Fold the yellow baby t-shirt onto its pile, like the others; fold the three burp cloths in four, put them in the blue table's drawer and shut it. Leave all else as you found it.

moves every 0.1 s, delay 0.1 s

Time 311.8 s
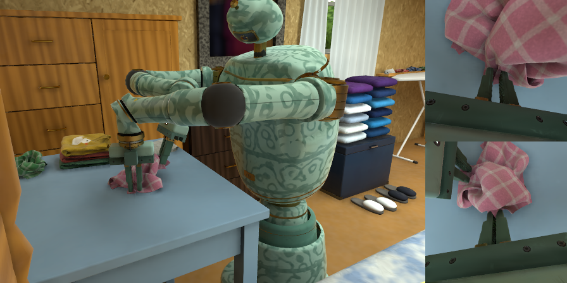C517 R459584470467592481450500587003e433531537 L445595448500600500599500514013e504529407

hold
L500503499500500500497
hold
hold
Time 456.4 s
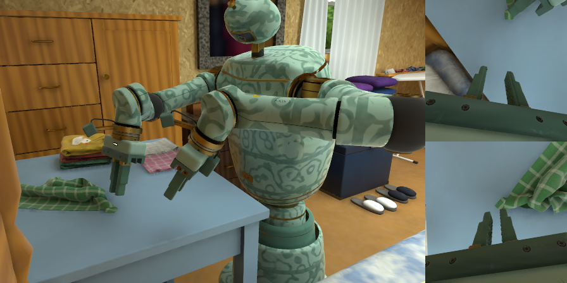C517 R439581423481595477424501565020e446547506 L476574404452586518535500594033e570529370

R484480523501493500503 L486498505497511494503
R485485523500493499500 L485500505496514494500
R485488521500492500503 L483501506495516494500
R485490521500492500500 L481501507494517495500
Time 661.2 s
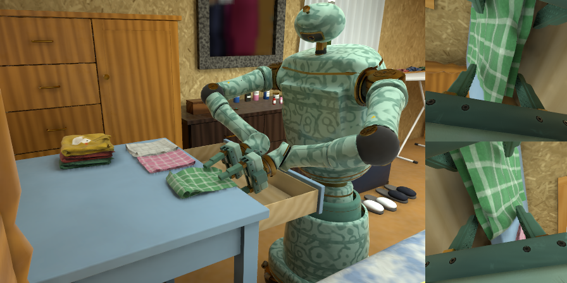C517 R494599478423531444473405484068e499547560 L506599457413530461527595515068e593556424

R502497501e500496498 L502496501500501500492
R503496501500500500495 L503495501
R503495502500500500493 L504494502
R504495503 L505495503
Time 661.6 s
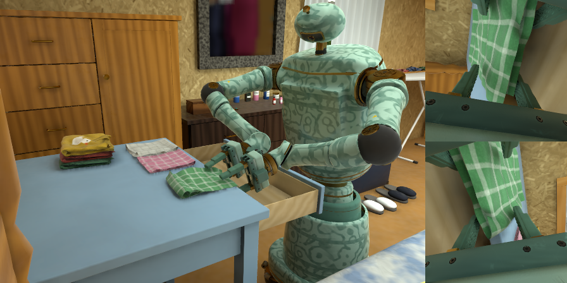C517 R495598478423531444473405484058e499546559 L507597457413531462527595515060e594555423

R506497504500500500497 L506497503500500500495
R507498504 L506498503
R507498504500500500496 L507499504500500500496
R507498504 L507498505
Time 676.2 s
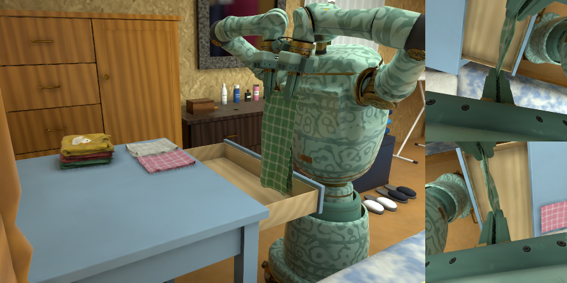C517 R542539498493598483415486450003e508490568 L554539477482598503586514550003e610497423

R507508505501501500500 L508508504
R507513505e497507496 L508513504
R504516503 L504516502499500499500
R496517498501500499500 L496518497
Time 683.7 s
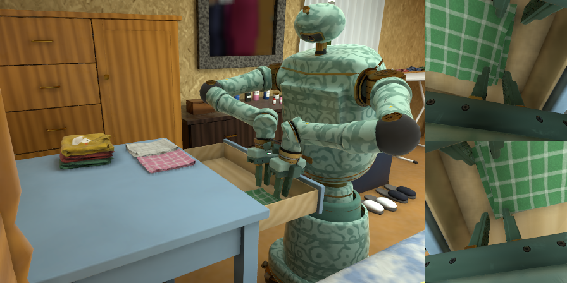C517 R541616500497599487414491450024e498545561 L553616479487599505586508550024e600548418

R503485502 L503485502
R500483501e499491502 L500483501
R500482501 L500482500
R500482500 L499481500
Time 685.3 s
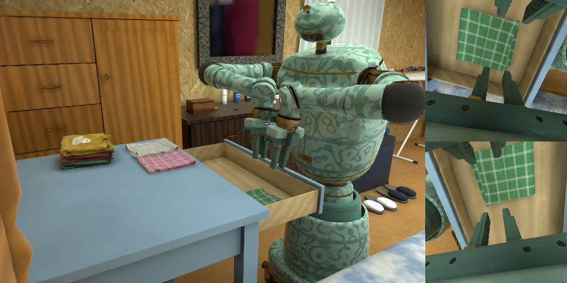C517 R536590497495599485414488451024e496526562 L547590476484599503586512550024e599530417

R496493498 L496493497
R498496499499500501500 L498496499
hold
hold
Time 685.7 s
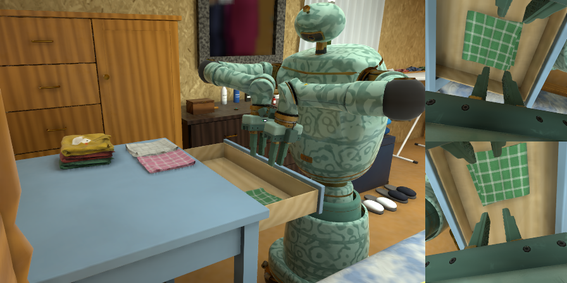C517 R534588496493598484414486450024e497524563 L546588475483599503586513550024e599528417

hold
R500500500 B500497500
B500487500
B500473500
B500459500
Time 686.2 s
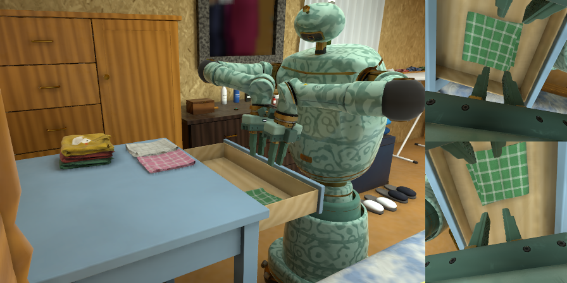C517 R533588498493599484414486450024e494525567 L544588477483599503586513550024e597528422

B500449501
B500442501
B500439501
B500439501
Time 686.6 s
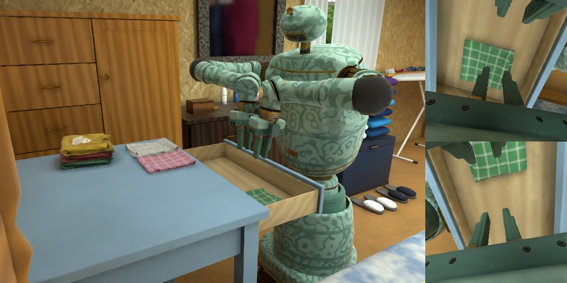C517 R521588517493598484414486450024e482525587 L533588497483599503586513550024e585528442

B500444500
B500451500
B500463500
L501500499 B500477500
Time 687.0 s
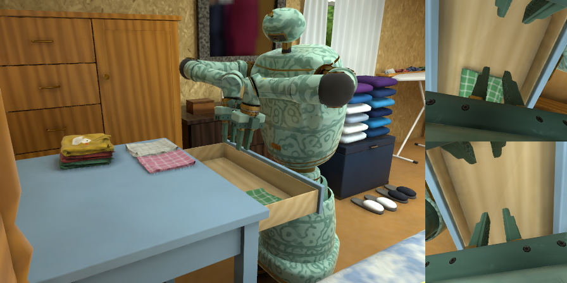C517 R510588536493598484414486450024e472525604 L522588516484599502586513550024e575528459

hold
hold
hold
hold
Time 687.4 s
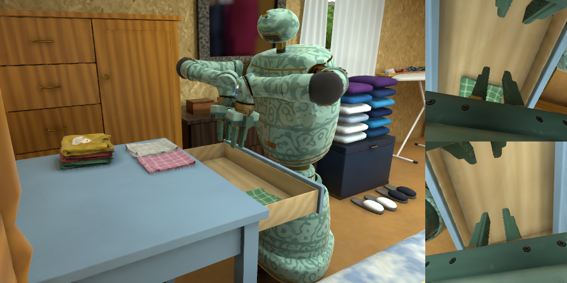C517 R508588539493598484414486450024e471525606 L520588519483599503586513550024e574528461

hold
hold
R494496497 L494496497
R487493494500500501497 L487492494500500501497
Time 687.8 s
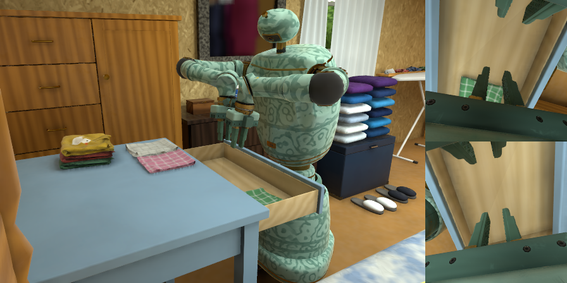C517 R508588539493598484414486450024e471524607 L520588519483599503586513550024e574528461

R478489490 L478489490499500501500
R472487486499500501500 L472488487499500501500
R468487484 L468487485499500502500
R469489485499500501495 L468489485499500502495
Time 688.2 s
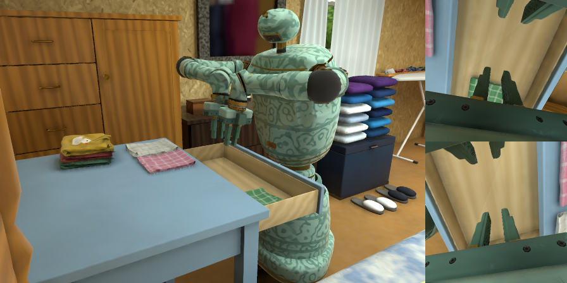C517 R500584535492598484415485450021e470524607 L512584515483598502585514550021e571527462

R469492484499500502500 L468492484498500502500
R469495484 L469494484
R469497484499500502500 L469497484499500502500
R469499484 L468499484499500503500
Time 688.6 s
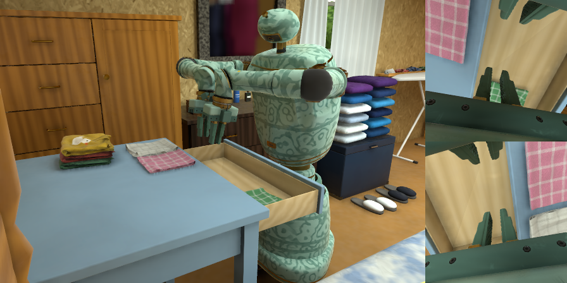C517 R485580528491598483415483450016e471525606 L497580507481598501585516550016e565527465

R469501483499501502500 L468501484
R468502483498501502496 L468501484499500502496
R468503483498500502500 L468502483498500502500
R469504483498500502500 L468504484498500503500
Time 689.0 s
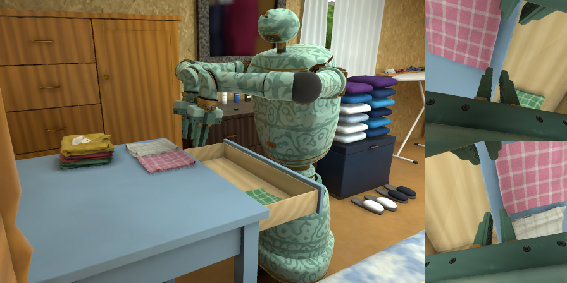C517 R471581521489598482415481451012e472528602 L483581500479598500585519549012e559529469

R472505483 L471506485
R474506485499500502500 L473506486499500502500
R480505488499500502500 L479505489499500502500
R486504492499500502503 L485504492499500502503
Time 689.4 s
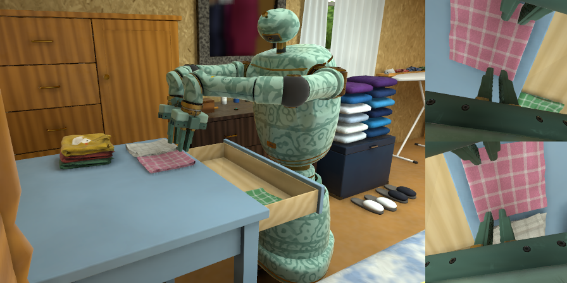C517 R461583515487597481415479451012e475531597 L473583494477597499585521549012e554532473

R493502496 L493502496
R498500498499500501497 L498500499500500501495
hold
hold
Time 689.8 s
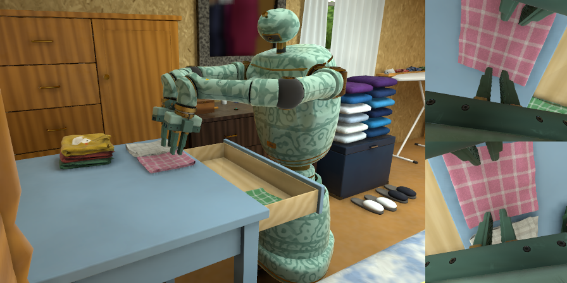C517 R457584513486597480416478451010e476533595 L469584492476597498584522549009e552533474

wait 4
L500500501
hold
hold
hold
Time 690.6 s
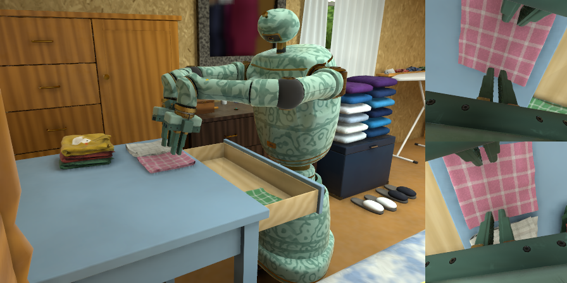C517 R457584513486597480416477451010e476533595 L468584492475597498584522549010e552533475

R499505501 L500504501
R499510501 L499509501
R498513501 L498513501
R498513501 L498512501
R499513501 L499512501499500500500
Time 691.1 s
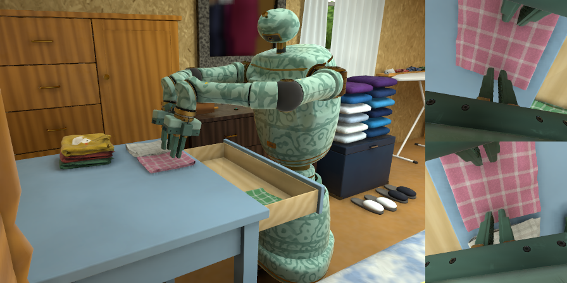C517 R456588513486597480416477451010e476535595 L468588492476597498584522549010e551535475

R499512501 L499511501
R499507501 L500507501
hold
hold
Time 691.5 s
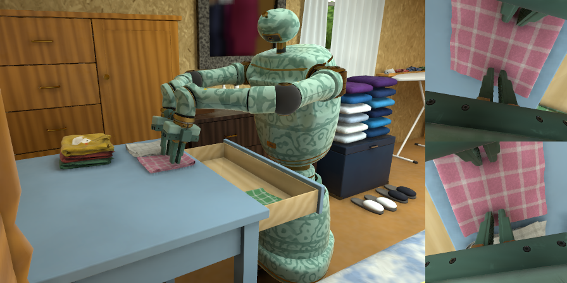C517 R455593513486597480416477451010e476538595 L467592493476597497584522549010e550538476

hold
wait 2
R500500500 L500500500
R500502500 L500502500
R501503499 L499503501
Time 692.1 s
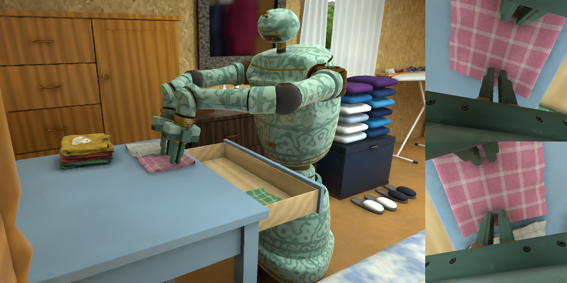C517 R455593513486597480416477451010e477538595 L467593492476597497584523549010e550538476

L500502501
R500501500 L500502500
L500502500
R501501501 L501502501
R504501502 L504502502
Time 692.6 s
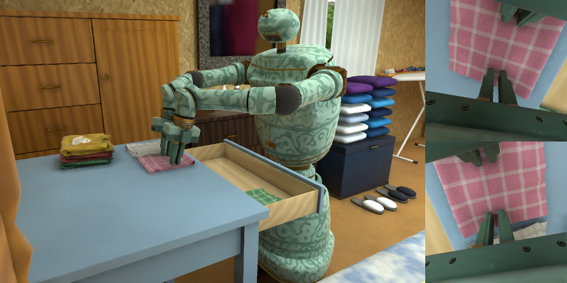C517 R455593513486597480416477451010e477538595 L467593492476597497584523549009e550538476

R507502504 L507502504
R510502505 L510502506
R512502506 L512503506
R512503507 L512504507
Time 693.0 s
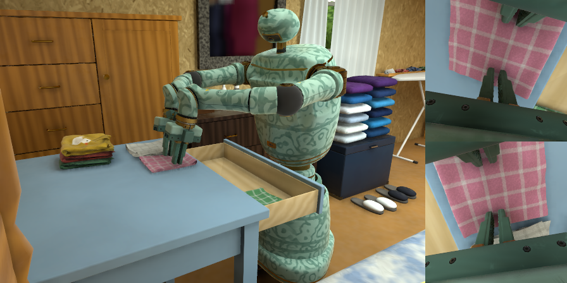C517 R458593514485597480416477451010e476538596 L469593494475597497584523549009e552538475

R512503507 L513504507
R512503507 L513504507
R511504506 L512505506
R511504506 L511505506
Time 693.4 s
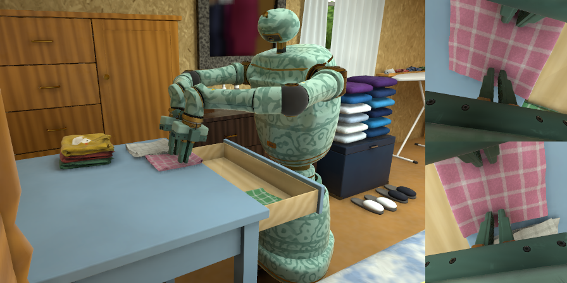C517 R463593517485597479416477451010e473537600 L475593497475597497584523549009e555538472

R510504505 L510505505
R507504504 L508505504
R505504503 L506504503
hold
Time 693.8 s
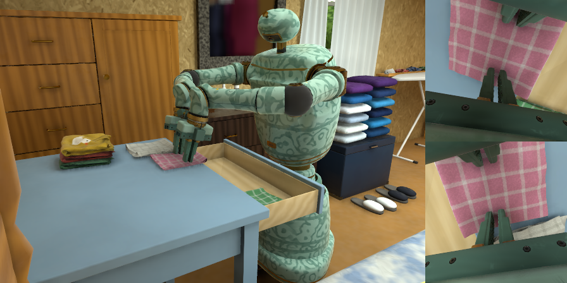C517 R466593519485597479416477451010e473537602 L477593498475597497584524549009e557538471

hold
hold
R502504501 L502505501
R503504501 L503504502501500499500
R504503502501500499500 L505504502
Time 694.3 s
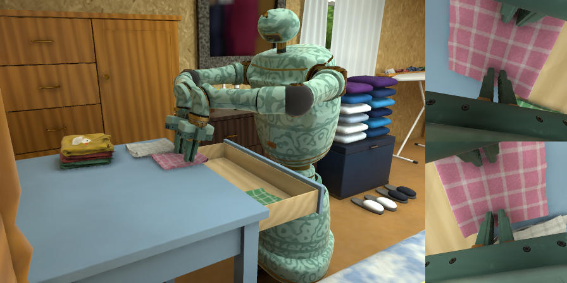C517 R467594519485597479416477451010e472537602 L478593499475597497584523549009e557537470

R504503502 L504504502
L503504502501500500500
hold
hold
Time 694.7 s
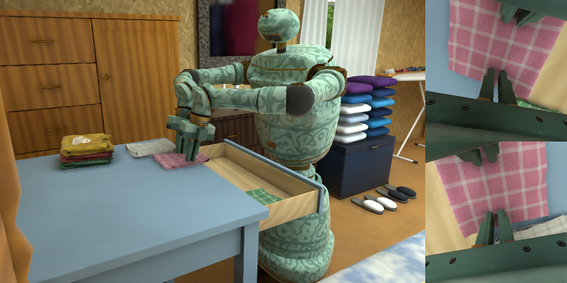C517 R468594520486597480416478451010e472537602 L479593499475597498584523549009e558537470

hold
R501496502499500500505 L501498501500500500505
R502489503498500502500 L502491501499500502506
R503484504496500505500 L503486502497500505500
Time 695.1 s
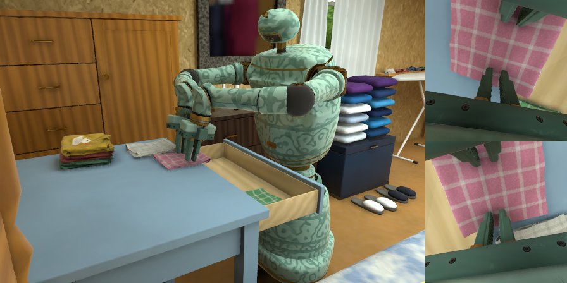C517 R468593520486597479416477451015e472537603 L480592500475597498584523549015e558537470

R505484505495500509504 L506485504495501508504
R509488507494500511500 L510489506494501510500
R513492509493500512504 L514492507493500512504
R516493510493500513500 L516494508493500513500
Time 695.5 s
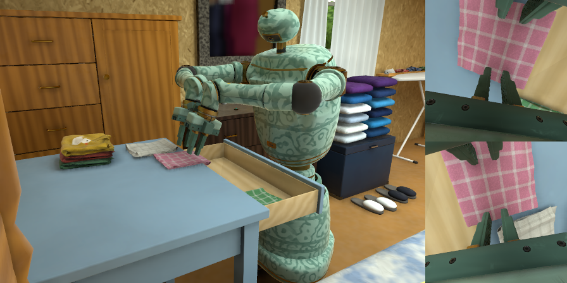C517 R470587522474592472420463453023e470533607 L482587501463593491581537546023e562535467

R517494510493500513504 L518494510493500513504
R516496509493500513500 L517496509493500513500
R514497509492500513505 L516498508492500513504
R514500509492500513500 L514500508492500513500
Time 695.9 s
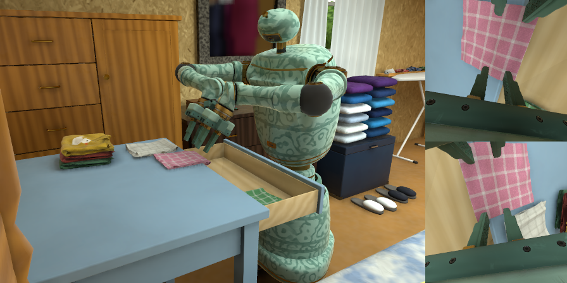C517 R478585527455580461430441459032e469530610 L490585505444581480570558540031e569536463

R514502509493501513504 L514502508493500513505
R514505508493501513500 L514505508493500513500
R513507507493500513504 L514507507493500513504
R511510506493500513500 L511509507492500513500
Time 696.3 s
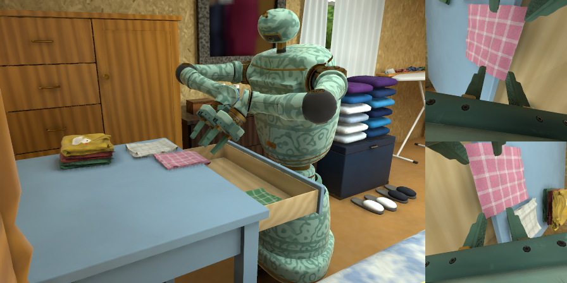C517 R483586530442568455441427466040e469531609 L495586508432568473559573534040e571541462

R508510505492500513504 L509511505492500513504
R506511503492500513500 L505512503493500513500
R503511501493500513503 L502511502493500513503
R501512500493500512500 L500512501493500512500e501519505
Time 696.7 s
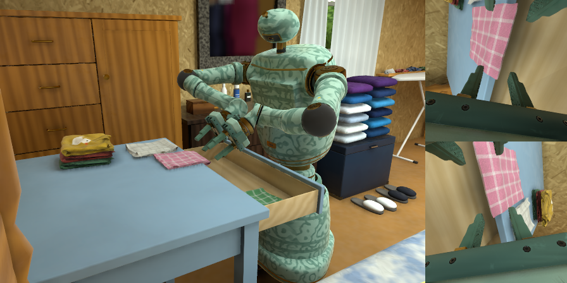C517 R486591531431551448456414475047e471537604 L498591509421551466545586526047e572550464

R500513500494500510500 L500513500494500511500e500516505
R499511500495500508500 L500511500495500509500
R500508500497500506500 L500509500496501506500
R501504500498500504500 L500504500
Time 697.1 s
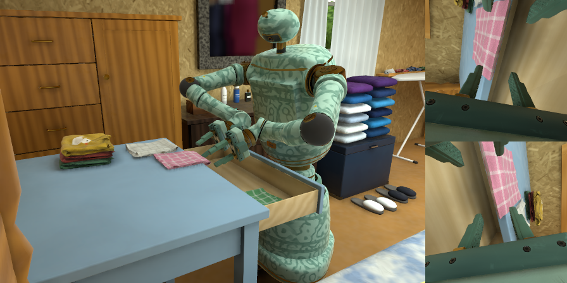C517 R485596531425536444469407482047e474547601 L498596509414536463531593518047e572558466

hold
hold
hold
R498499499e500494498 L498499499500500501500
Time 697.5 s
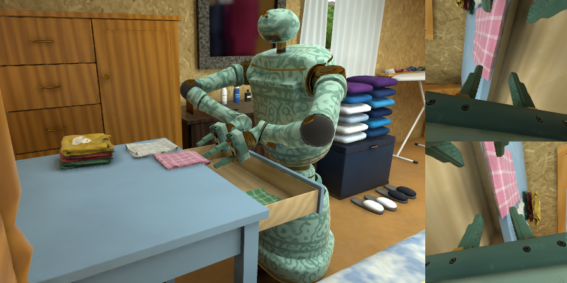C517 R485596531425534444470406483047e474548601 L498597510414535463531594517047e573559466

R495499498 L496499497
R492499496 L493499495
R490500495 L491499493500499500500
R489499494 L490499493
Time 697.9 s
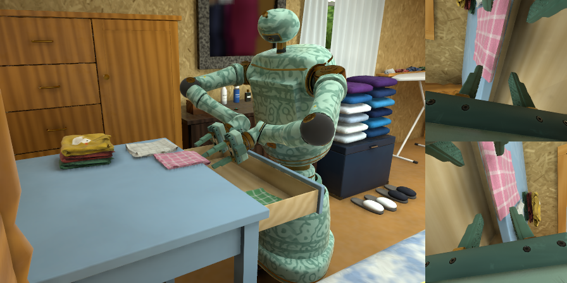C517 R482596529425534444470406483047e474545600 L495596507414534462530594517047e572557466

R489499495 L490499493
R489499495 L490498493
R490499495 L490498493
R490499494 L489498493
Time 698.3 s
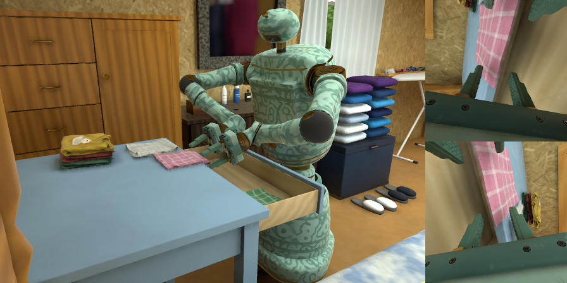C517 R478596527425534444470406483047e474542601 L491596504414534462530594517047e571555465

R490498494500500500487e500491498 L489497494500500501487e495492500
R494496496 L493496496
R498495499500500500491 L498494498500500500482
R501494501 L501494500
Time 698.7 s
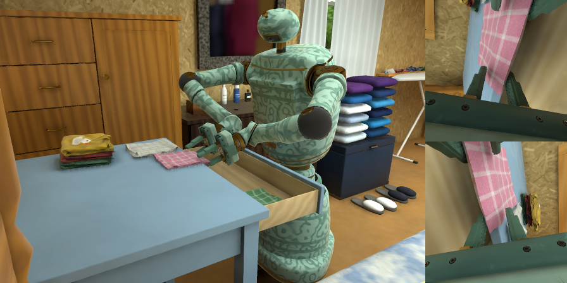C517 R475595525425534444470406483024e473539600 L488595502414534462529594518024e570553465

R502494502 L502494501
L502496502
hold
hold
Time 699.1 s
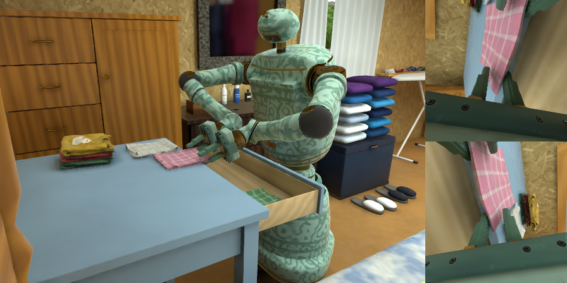C517 R475594526424534444470406483024e473539601 L488593503414534462529594518024e571552465

hold
R500499500500500500491 L500500500500500500491
R500499499500500500486 L499500500500500500486
R499500499 L499500500
R499501499 L498500499
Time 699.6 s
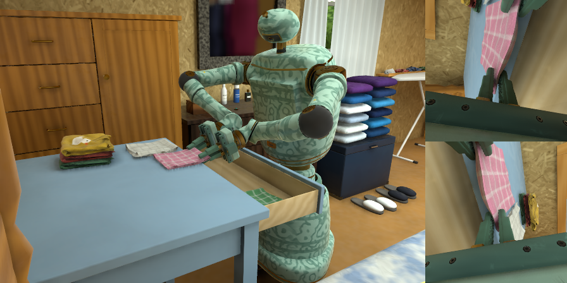C517 R475593525424534444470406483010e473539601 L488593503414534462529594518010e570552465

hold
hold
R500499500500500500495 L498500499500500500495
R500499500500500500495 L498500499500500500495
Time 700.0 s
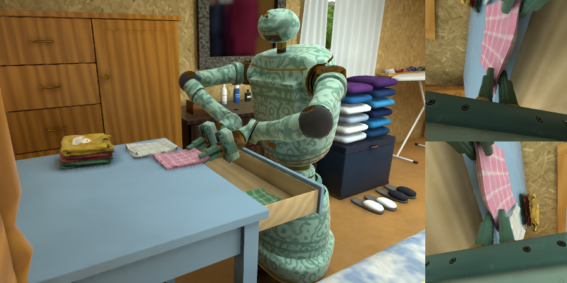C517 R475594525424534444470406483005e473539601 L488593503414534462530594518006e570552465

hold
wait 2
R500500500500500500490 L498499499499500501490
hold
hold
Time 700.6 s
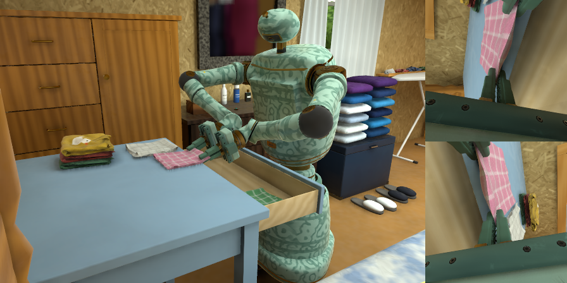C517 R475594525424534444470406483004e473539601 L488593503414534462530594517005e570552465

hold
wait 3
R501495501502500498500 L499495500501500498500
R502490502503500495500 L500490500503500496500
R502484502505500492500 L502484501505500492500
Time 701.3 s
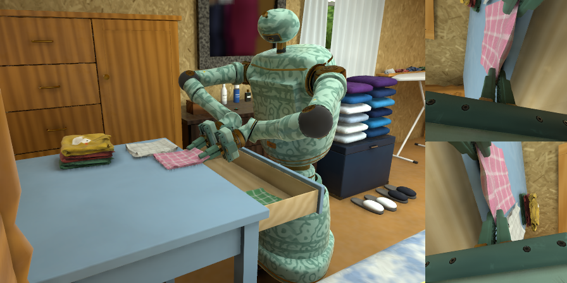C517 R475592525426538445467407481004e473537602 L488592503415537463532593519005e570551464

R502480501506500490500e497473506 L502480501506500490500
R500478500507500489500 L500478500506500488500e499470495
R498478499507500488500 L498478498506500488500e499468496
R496478498507500488500 L497478497507500488500
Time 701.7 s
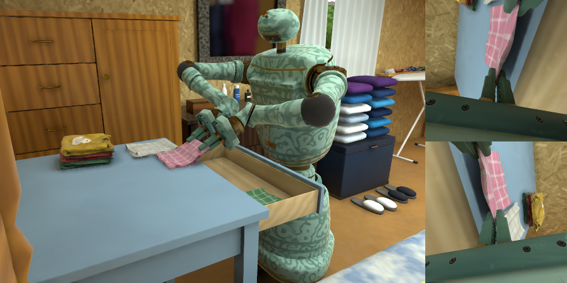C517 R475584525431551448456414474004e472528604 L488584503421551466544586526005e571543463

R496479497507500488500 L497478497507500488500
R498478498507500488500 L498477497507500487500
R500477499507500488500 L500476498507500487500
R502474500507500488500 L502473499507500488500
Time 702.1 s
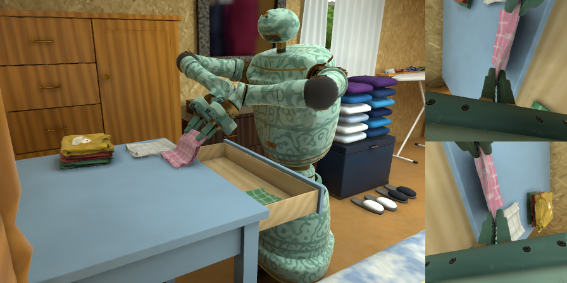C517 R474574524443569455440428465004e471517609 L487574501433569473560572535005e571528462

R502471499507500488500 L503471499507500488500
R503470499507500488500 L504471499507500488500
R505474499507500489500 L505473499506499488500
R507482498507500489500 L507481498506499488500
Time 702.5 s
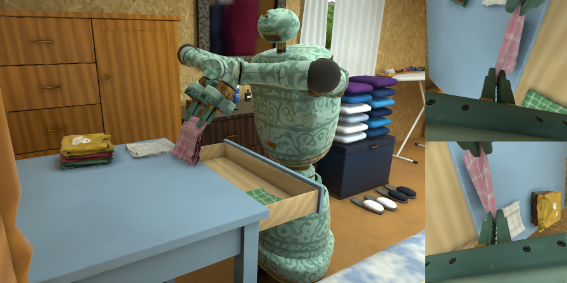C517 R475563524456581462429443459004e473509610 L488562501445581481571558541005e572518463

R510490496507500488500 L510490496507500488500
R518498493507500488500 L518498493507500488500
R525503491507500489500 L525503490506500489500
R523507491505500492500 L523508490505500491500
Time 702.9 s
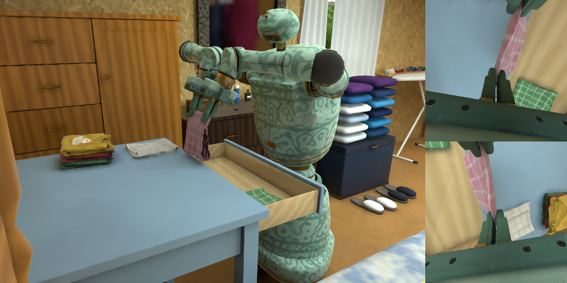C517 R481561521469590470421458455004e475507607 L493560499458590488578543545005e574515463

R516512492503500494500 L516513491503500494500
R510521493502500495500 L510521492502500495500
R508527494502500496500 L508526493502500496500
R507528495502500498500 L507528494502500497500
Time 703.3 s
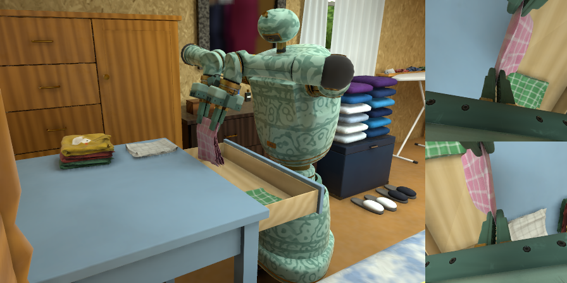C517 R487569518477594475418468453004e477512599 L500569495466594493582533547005e579520460

R505526496501500498500 L505527496501499498500
R503524498 L503524498
R501521499 L502521499
R502516499 L502516499
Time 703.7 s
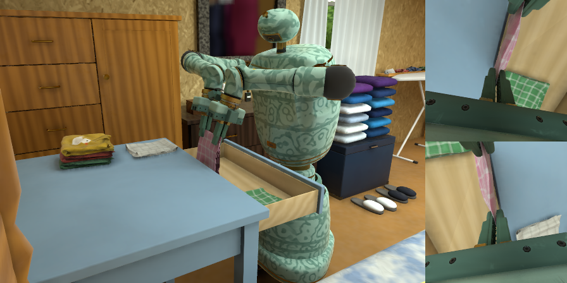C517 R489578516479595476417469452004e477517597 L501578494468594494582531548005e580524459

R501511500 L501511499
R501505501 L500505500
hold
hold
